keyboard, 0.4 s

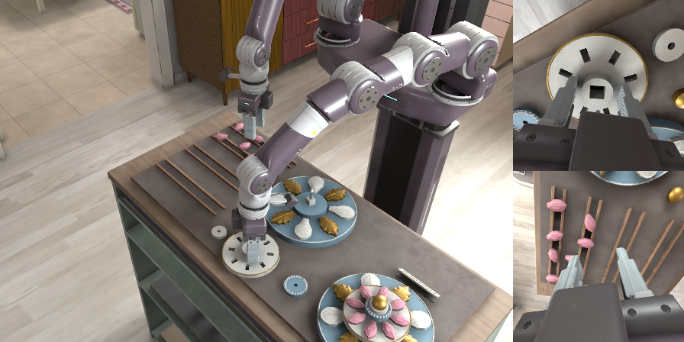R -6 799 1084, 1 100 1, -39 1 -92, 49. L -13 926 787, -5 100 -1, -12 0 99, 57. Base. Camera 1834, 0 66 75, 100 0 0

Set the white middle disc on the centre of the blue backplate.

L> f1 x3
